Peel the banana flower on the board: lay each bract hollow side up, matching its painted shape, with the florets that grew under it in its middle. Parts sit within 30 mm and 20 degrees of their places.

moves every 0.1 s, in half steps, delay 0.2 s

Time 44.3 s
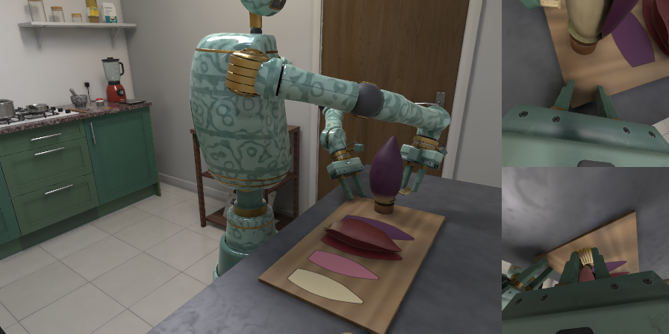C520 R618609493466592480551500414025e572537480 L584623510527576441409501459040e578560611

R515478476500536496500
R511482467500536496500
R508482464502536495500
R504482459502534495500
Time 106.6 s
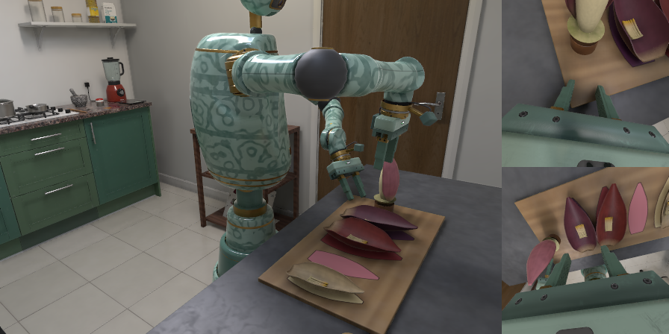C520 R583572462495600506432500427057e533511411 L584623510527576441409501459040e578560611

R556470572491502489500
R562486571490502487500
R555496561491502489500
R541500543494502492500
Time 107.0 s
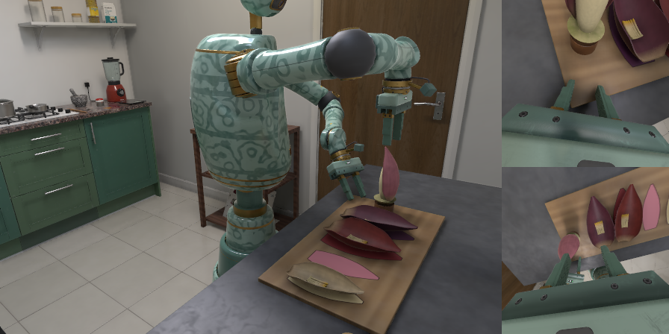C520 R595565478503600497431500428057e549506424 L584623510527576441409501459040e578560611

R524502524
hold
hold
hold
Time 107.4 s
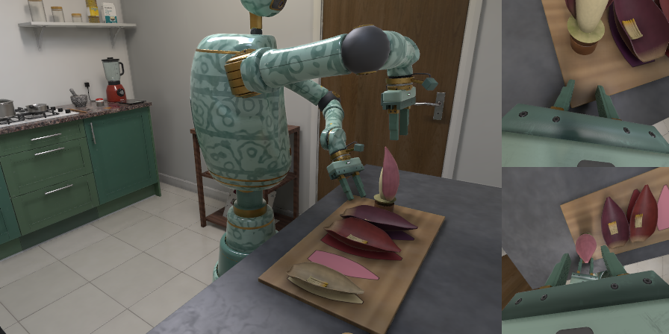C520 R601565484507600494430500429057e555505430 L584623510527576441409501459040e579560611

hold
hold
R499498498
hold
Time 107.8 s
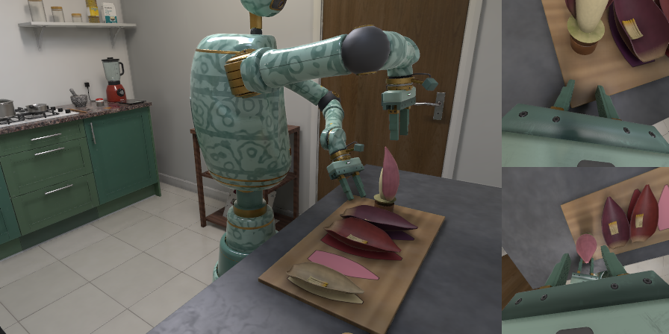C520 R601565484507600494430501429057e555505430 L584623510527576441409501459040e579560611

hold
hold
hold
R498514505497500497500
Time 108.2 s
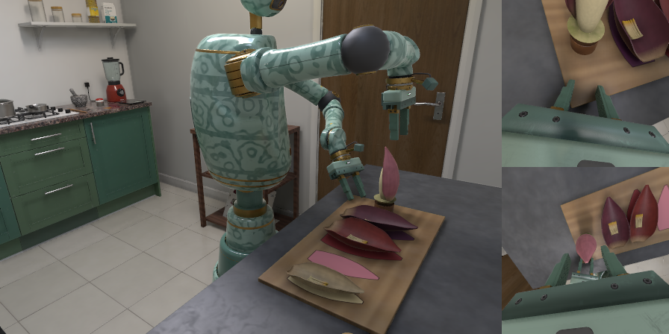C520 R601565484507600494430501429057e555505430 L584623510527576441409501459040e579560611

R495530509496500495500
R491546515495500493500
R488558518492500492500
R491556515493500494500
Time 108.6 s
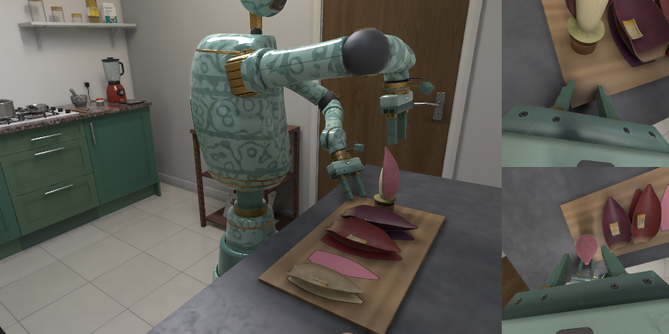C520 R600571486510599491430501429057e556508431 L584623510527576441409501459040e579560611

R495546509
R497534503499500498500
R500522500
R500510500
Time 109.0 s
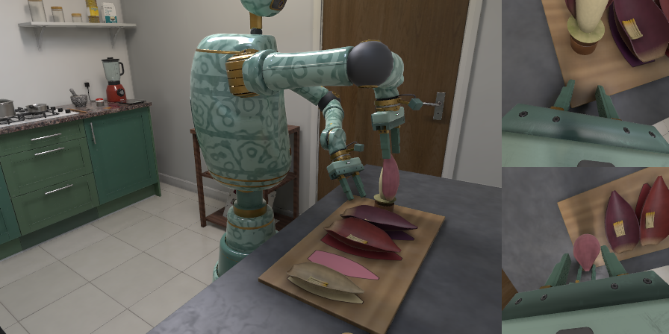C520 R598582488513598488430500429057e558513433 L584623510527576441409501459040e579560611

hold
R500500500
R500500500500500500464
hold
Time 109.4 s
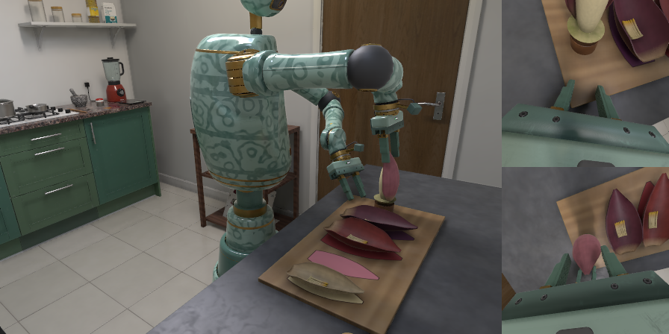C520 R599583488513598488430500429057e559514433 L584623510527576441409501459040e579560611

hold
hold
hold
hold
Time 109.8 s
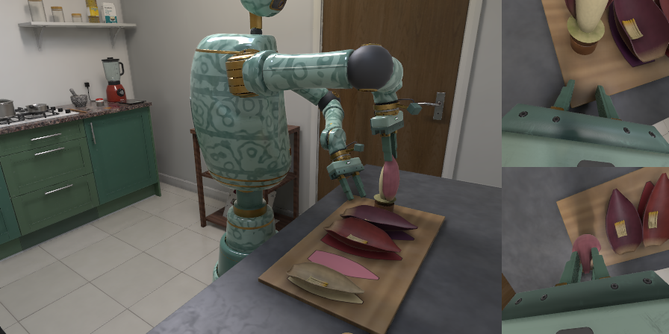C520 R598583488513598488430500429024e559514433 L584623510527576441409501459040e579560611

R504500494506500504496
R510500487513500510500
R514498478521500517500
R515498476524500520500
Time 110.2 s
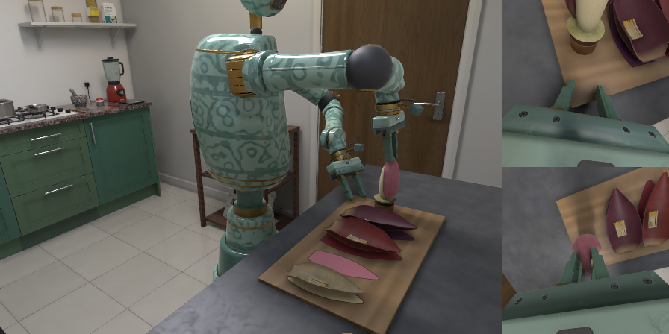C520 R599583486509599492430501429024e557515431 L584623510527576441409501459040e578560611

R510500474526500515500
R502502475523498507500
R497504479519498504500
R496504482515498504500
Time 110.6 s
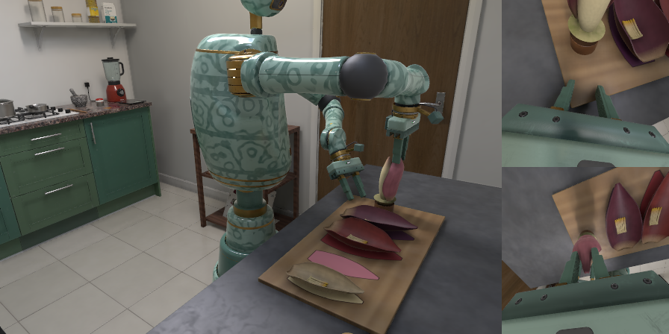C520 R602583481499599511430507429024e552518425 L584623510527576441409501459040e578560611

R501502487511498506500
R507502490505500507500
R515498494492502501500
R519496494479502496500
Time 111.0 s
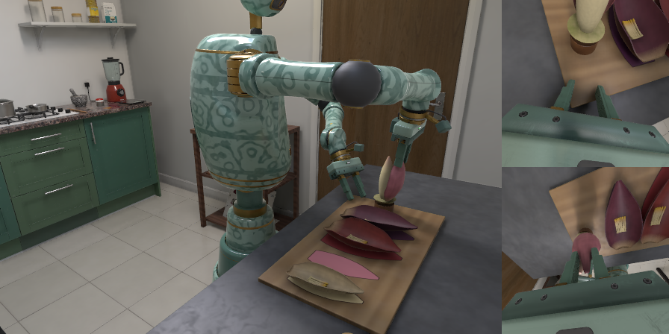C520 R602583478495598519430510429024e550520423 L584623510527576441409501459040e579560611

R517494495476500495500
R514494496481500496500
R507498497488500497500
hold
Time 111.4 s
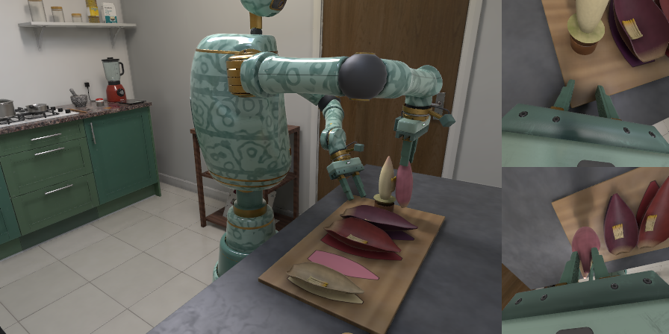C520 R605582477497600504430501429024e554517427 L584623510527576441409501459040e578560611

hold
R500490489503500501508
R499476474
R495462454504498505500
